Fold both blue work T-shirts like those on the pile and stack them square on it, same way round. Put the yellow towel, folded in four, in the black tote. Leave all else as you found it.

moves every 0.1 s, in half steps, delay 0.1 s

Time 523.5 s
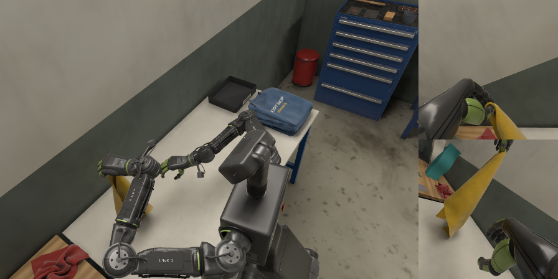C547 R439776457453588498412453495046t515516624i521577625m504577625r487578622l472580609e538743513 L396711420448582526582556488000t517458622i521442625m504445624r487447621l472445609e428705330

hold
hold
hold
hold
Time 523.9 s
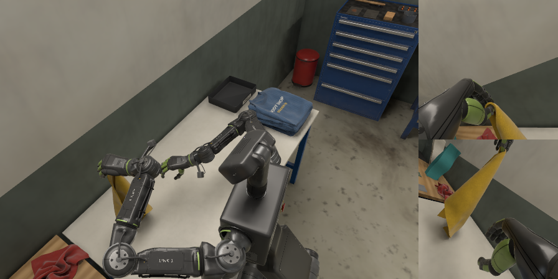C547 R439776457453588498412453495046t515516624i521577625m504577625r487578622l472580609e538743513 L396711420448582526582556488000t517458622i521442625m504445624r487447621l472445609e428705330

hold
hold
hold
hold
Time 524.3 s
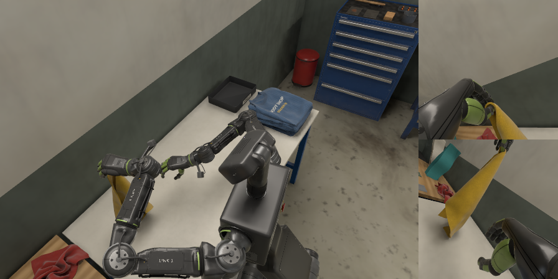C547 R439776457453588498412453495046t515516624i521577625m504577625r487578622l472580609e538743513 L396711420448582526582556488000t517458622i521442625m504445624r487447621l472445609e428705330

hold
hold
hold
hold
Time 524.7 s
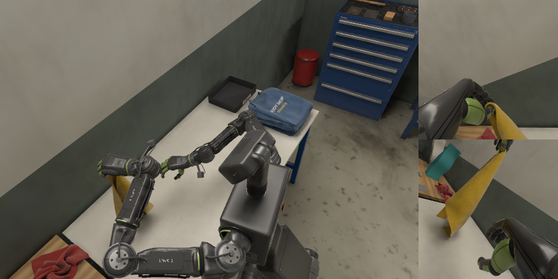C547 R439776457453588498412453495046t515516624i521577625m504577625r487578622l472580609e538743513 L396711420448582526582556488000t517458622i521442625m504445624r487447621l472445609e428705330

hold
hold
hold
hold
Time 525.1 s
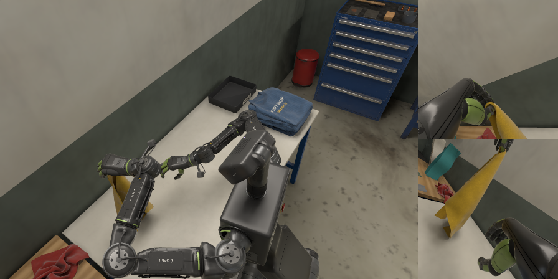C547 R439776457453588498412453495046t515516624i521577625m504577625r487578622l472580609e538743513 L396711420448582526582556488000t517458622i521442625m504445624r487447621l472445609e428705330

hold
hold
hold
hold
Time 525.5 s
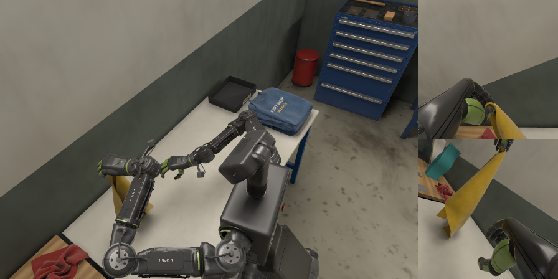C547 R439776457453588498412453495046t515516624i521577625m504577625r487578622l472580609e538743513 L396711420448582526582556488000t517458622i521442625m504445624r487447621l472445609e428705330

hold
hold
hold
hold
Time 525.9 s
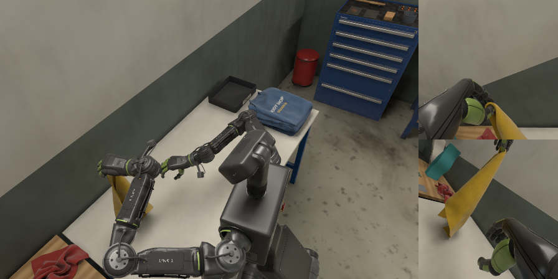C547 R439776457453588498412453495046t515516624i521577625m504577625r487578622l472580609e538743513 L396711420448582526582556488000t517458622i521442625m504445624r487447621l472445609e428705330

hold
hold
hold
hold
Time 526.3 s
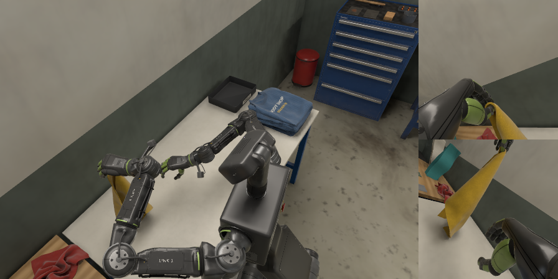C547 R439776457453588498412453495046t515516624i521577625m504577625r487578622l472580609e538743513 L396711420448582526582556488000t517458622i521442625m504445624r487447621l472445609e428705330

hold
hold
hold
hold
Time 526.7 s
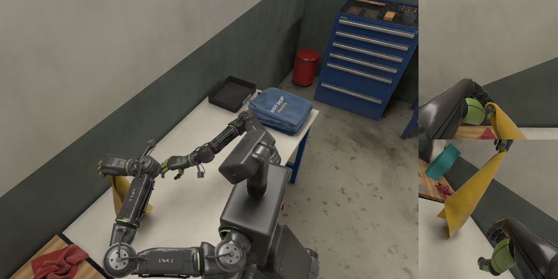C547 R439776457453588498412453495046t515516624i521577625m504577625r487578622l472580609e538743513 L396711420448582526582556488000t517458622i521442625m504445624r487447621l472445609e428705330

hold
hold
hold
hold
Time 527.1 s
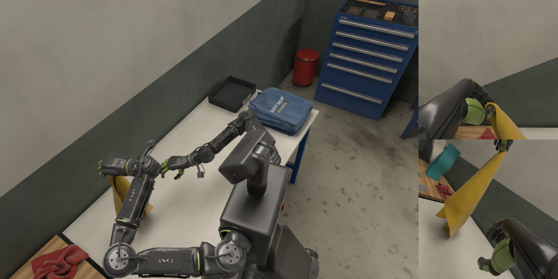C547 R439776457453588498412453495046t515516624i521577625m504577625r487578622l472580609e538743513 L396711420448582526582556488000t517458622i521442625m504445624r487447621l472445609e428705330

hold
hold
hold
hold
hold
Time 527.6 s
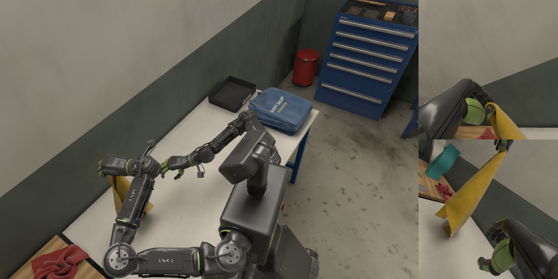C547 R439776457453588498412453495046t515516624i521577625m504577625r487578622l472580609e538743513 L396711420448582526582556488000t517458622i521442625m504445624r487447621l472445609e428705330

hold
hold
hold
hold
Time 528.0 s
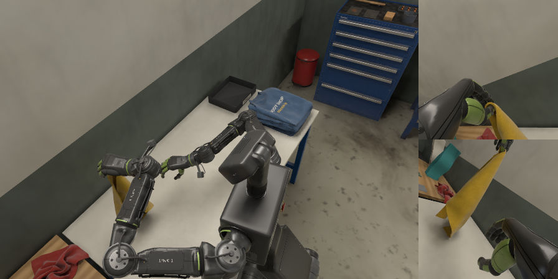C547 R439776457453588498412453495046t515516624i521577625m504577625r487578622l472580609e538743513 L396711420448582526582556488000t517458622i521442625m504445624r487447621l472445609e428705330

hold
hold
L504490499506494498500
L506480501512488496500
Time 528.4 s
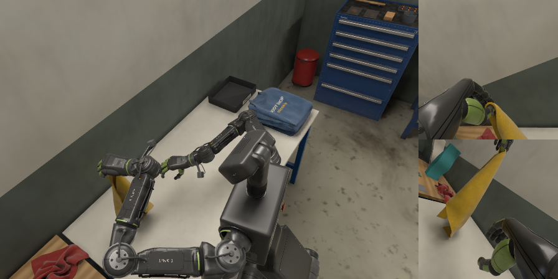C547 R439776457453588498412453495046t515516624i521577625m504577625r487578622l472580609e538743513 L396711420448582526582556488000t517458622i521442625m504445624r487447621l472445609e428705330

L507476502515486497500
L510476503515484497500
L508476501515484497500e504484522
L508474501516484495500
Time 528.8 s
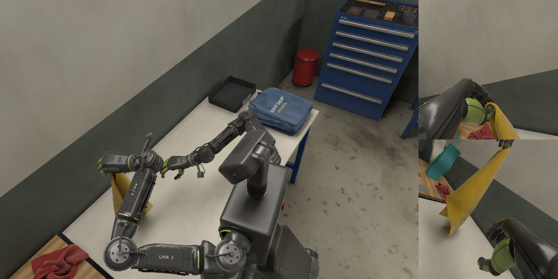C547 R439776457453588498412453495046t515516624i521577625m504577625r487578622l472580609e538743513 L397706421448580529584554503000t517458622i521442625m504445624r487447621l472445609e428704335

L507476500516484495500
L508478501515486497500
L507476502515486497500
L507476502515486497500
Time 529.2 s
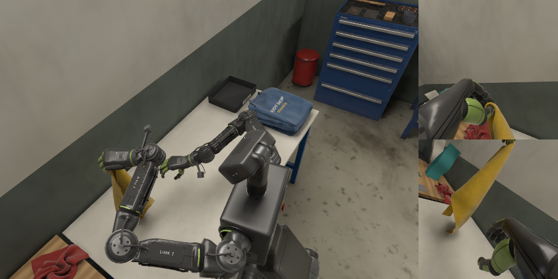C547 R439776457453588498412453495046t515516624i521577625m504577625r487578622l472580609e538743513 L398702422447578532585550519000t517457622i521442625m504445624r487447621l472445609e428701339

L507476500515484497500
L508476501515484497500e509478518
L508476501516484495500e512466513
L508478501515486494500e514464512
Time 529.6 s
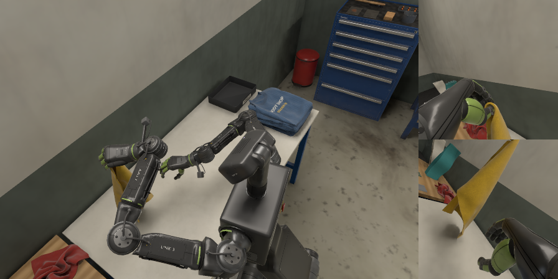C547 R439776457453588498412453495046t515516624i521577625m504577625r487578622l472580609e538743513 L400697423445576535583545534000t517457622i521442625m504445624r487447621l472445609e430698344

L508482501514486495500e514468512
L507484500515484497500e515470514
L508486501516484495500e515470514
L508486501516484495500e516470515
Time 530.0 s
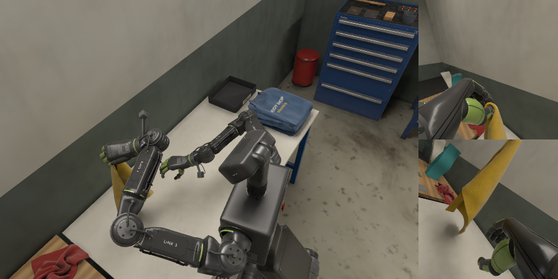C547 R439776457453588498412453495046t515516624i521577625m504577625r487578622l472580609e538743513 L401693424443574537579537548000t516457622i521442625m504445624r487447621l472445609e433691346

L510486503516484495500e518470514
L510488503516484495500e518472514
L508486501516484495500e518474514
L508486501516484495500e519474516
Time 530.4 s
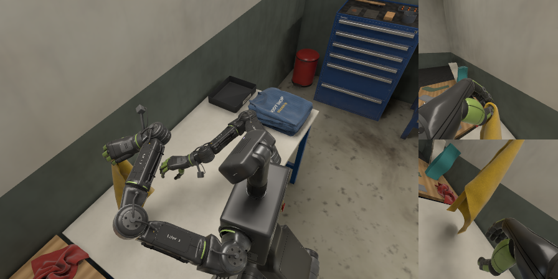C547 R439776457453588498412453495046t515516624i521577625m504577625r487578622l472580609e538743513 L402691425441571539574528561000t516457622i521442625m504445624r487447621l472445609e436684349

L507488502516484495500e519474516
L510486503516484495500e521474515
L510486503516484495500e522474516
L508486501515484494500e522476516
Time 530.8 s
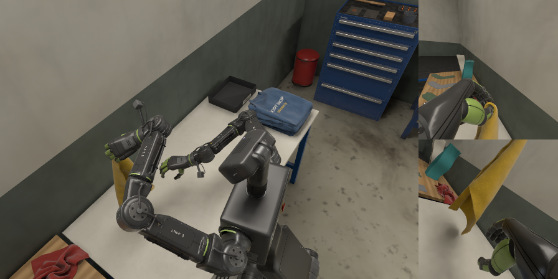C547 R439776457453588498412453495046t515516624i521577625m504577625r487578622l472580609e538743513 L404689427439568540566517573000t516457622i521442625m504445624r487447621l472445609e441678352

L508486501516484495500e523476515
L508486501516484495500e523476515
L510486503516486495500e523478515
L510488503515486497500e522480516
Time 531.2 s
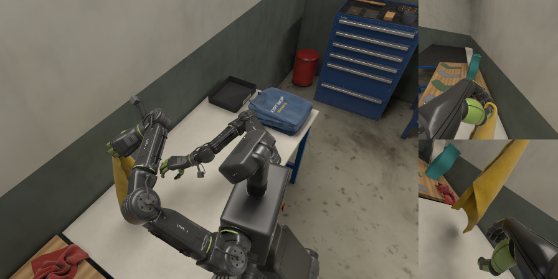C547 R439776457453588498412453495046t515516624i521577625m504577625r487578622l472580609e538743513 L405686428436566540557505582000t516457622i521442625m504445624r487447621l472445609e445673355

L506492501509490498500e514488512
hold
hold
hold
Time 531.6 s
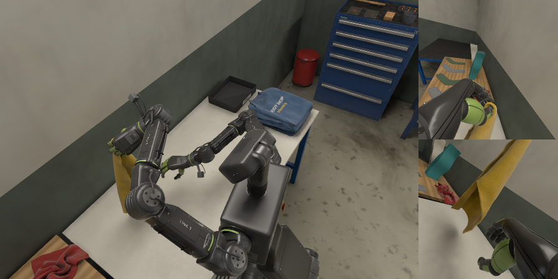C547 R439776457453588498412453495046t515516624i521577625m504577625r487578622l472580609e538743513 L406685429435564540553500585000t516457622i521442625m504445624r487447621l472445609e448670357

hold
hold
hold
hold
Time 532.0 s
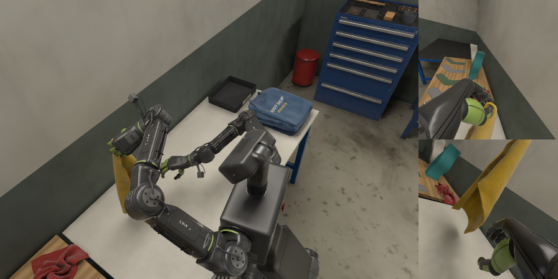C547 R439776457453588498412453495046t515516624i521577625m504577625r487578622l472580609e538743513 L406685429435564540553500585000t516457622i521442625m504445624r487447621l472445609e448670357

L502498496
hold
hold
hold
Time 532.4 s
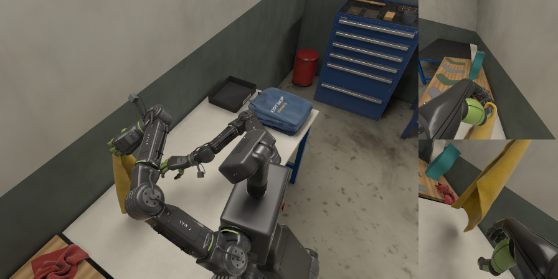C547 R439776457453588498412453495046t515516624i521577625m504577625r487578622l472580609e538743513 L406685429435564540553501585000t516457622i521442625m504445624r487447621l472445609e448670357

hold
hold
hold
hold
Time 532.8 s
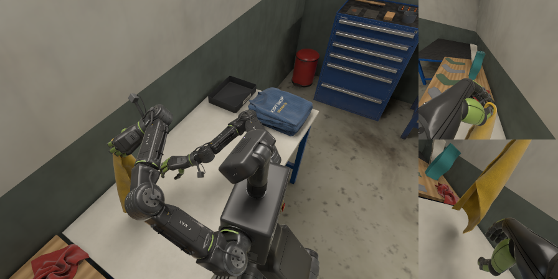C547 R439776457453588498412453495046t515516624i521577625m504577625r487578622l472580609e538743513 L406685429435564540553501585000t516457622i521442625m504445624r487447621l472445609e448670357

hold
hold
hold
hold
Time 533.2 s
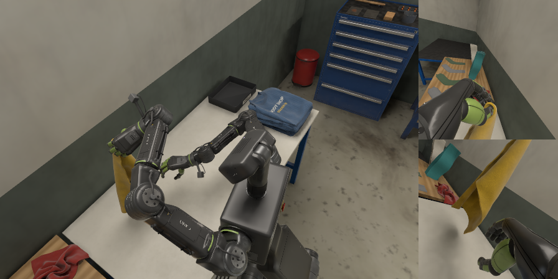C547 R439776457453588498412453495046t515516624i521577625m504577625r487578622l472580609e538743513 L406685429435564540553501585000t516457622i521443625m504445624r487447621l472445609e448670357

hold
hold
hold
hold
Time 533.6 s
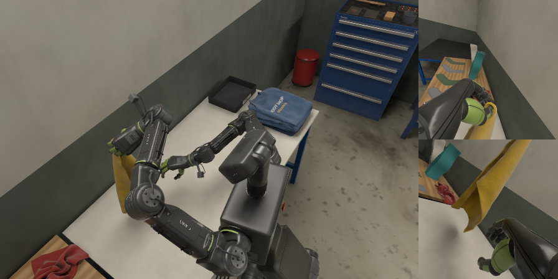C547 R439776457453588498412453495046t515516624i521577625m504577625r487578622l472580609e538743513 L406685429435564540553501585000t516457622i521443625m504445624r487447621l472445609e448670357

hold
hold
hold
hold
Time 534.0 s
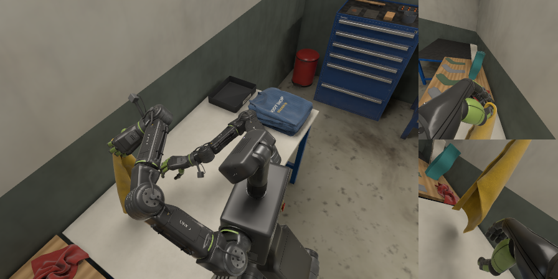C547 R439776457453588498412453495046t515516624i521577625m504577625r487578622l472580609e538743513 L406685429435564540553501585000t516457622i521443625m504445624r487447621l472445609e448670357

hold
hold
hold
hold
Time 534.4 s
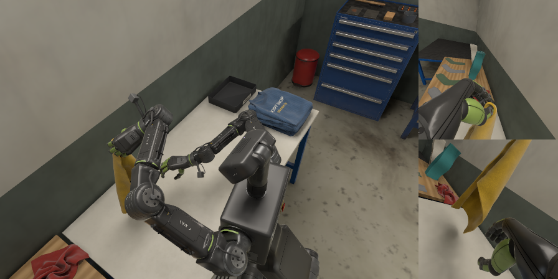C547 R439776457453588498412453495046t515516624i521577625m504577625r487578622l472580609e538743513 L406685429435564540553501585000t516457622i521443625m504445624r487447621l472445609e448670357

hold
hold
hold
hold
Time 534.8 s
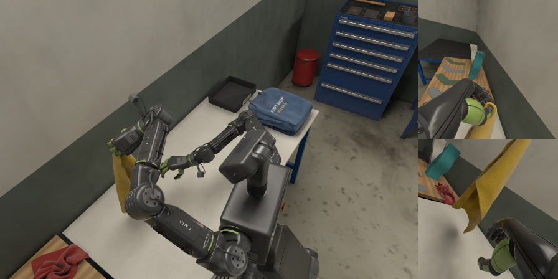C547 R439776457453588498412453495046t515516624i521577625m504577625r487578622l472580609e538743513 L406685429435564540553501585000t516457622i521443625m504445624r487447621l472445609e448670357

hold
hold
hold
hold
